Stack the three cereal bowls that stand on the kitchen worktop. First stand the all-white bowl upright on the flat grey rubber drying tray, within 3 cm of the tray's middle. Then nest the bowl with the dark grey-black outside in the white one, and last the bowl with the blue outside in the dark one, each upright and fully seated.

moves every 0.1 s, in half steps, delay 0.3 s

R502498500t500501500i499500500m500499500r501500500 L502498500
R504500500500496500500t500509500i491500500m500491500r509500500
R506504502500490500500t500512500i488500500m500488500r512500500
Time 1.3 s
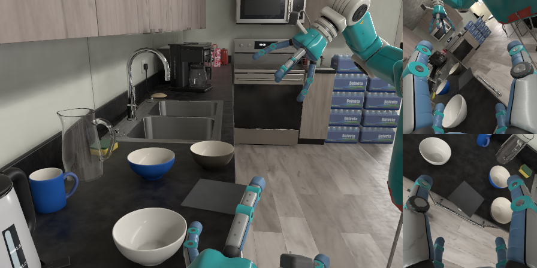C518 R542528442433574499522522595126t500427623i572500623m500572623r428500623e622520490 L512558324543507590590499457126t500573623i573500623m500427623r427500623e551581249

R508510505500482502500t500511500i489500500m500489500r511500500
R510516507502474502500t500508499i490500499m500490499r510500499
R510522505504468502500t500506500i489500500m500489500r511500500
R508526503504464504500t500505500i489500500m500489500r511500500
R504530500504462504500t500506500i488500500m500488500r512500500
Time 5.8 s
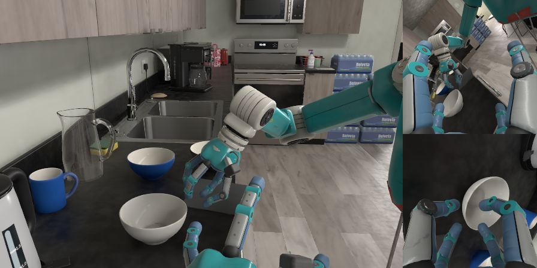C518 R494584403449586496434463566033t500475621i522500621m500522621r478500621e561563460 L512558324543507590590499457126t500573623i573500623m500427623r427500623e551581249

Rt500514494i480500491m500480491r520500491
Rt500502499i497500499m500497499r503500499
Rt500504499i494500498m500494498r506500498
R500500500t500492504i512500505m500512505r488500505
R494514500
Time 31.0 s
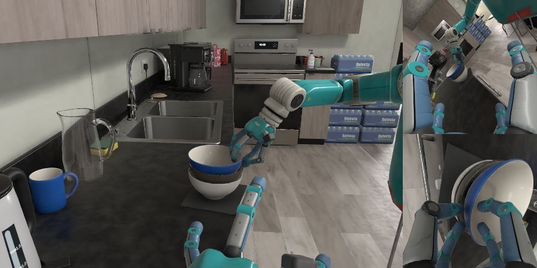C518 R523586453446584500441462571034t500479620i524500623m500525623r479500621e614544489 L512558324543507590590499457126t500573623i573500623m500427623r427500623e551581249

Rt500501500i494500498m500494498r505500499
hold
Ri498500500m500498500r503500500
Rt500499502
Ri499500500r503500500
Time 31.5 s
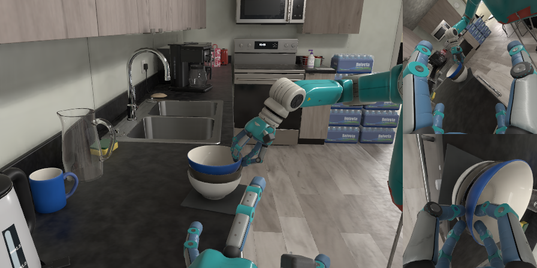C518 R523586453446584500441463572021t500483620i515500620m500517620r483500620e614544489 L512558324543507590590499457126t500573623i573500623m500427623r427500623e551581249

R506500502r502500500
R510486503t500497502i501500501m500502501r500500501e504494500
R516468501t500495502i503500501m500503501r498500501
R522452500t500492501i510500502m500509502r492500501
R532440498t500487501i516500502m500515502r486500501
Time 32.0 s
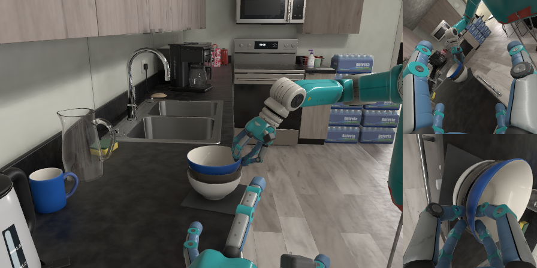C518 R523585453447585500441463572021t500482621i515500620m500516620r483500621e615544489 L512558324543507590590499457126t500573623i573500623m500427623r427500623e551581249

R542430501t500487501i517500502m500515502r484500501
R546426501m500511501e538474501
R546430499e530492496
R538442501502500500500e520500495
R526460502
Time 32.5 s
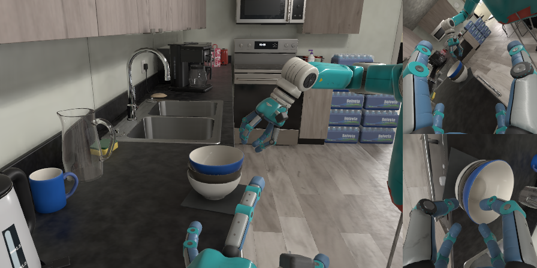C518 R532569453447585499441463572051t500467623i532500623m500532623r468500623e622535490 L512558324543507590590499457126t500573623i573500623m500427623r427500623e551581249

R514476501
R506488498
hold
hold
hold
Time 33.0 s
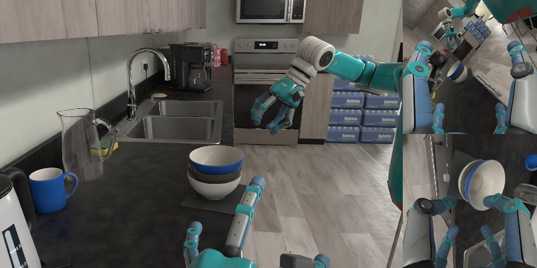C518 R538560453447585500441463571055t500466623i534500623m500534623r466500623e626535490 L512558324543507590590499457126t500573623i573500623m500427623r427500623e551581249

hold
hold
hold
hold
hold
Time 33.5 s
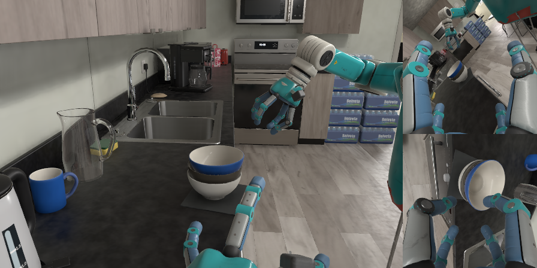C518 R538560453447585500441463571055t500466623i534500623m500534623r466500623e625535490 L512558324543507590590499457126t500573623i573500623m500427623r427500623e551581249

R502498500
hold
hold
hold
hold
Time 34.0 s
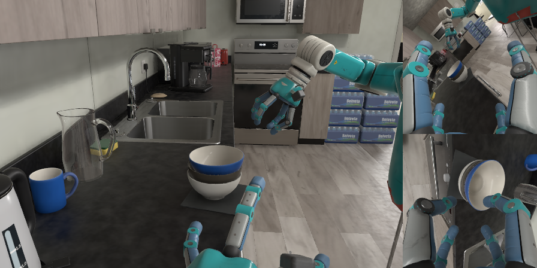C518 R538560453447585500441463571055t500466623i534500623m500534623r466500623e625535490 L512558324543507590590499457126t500573623i573500623m500427623r427500623e551581249

done
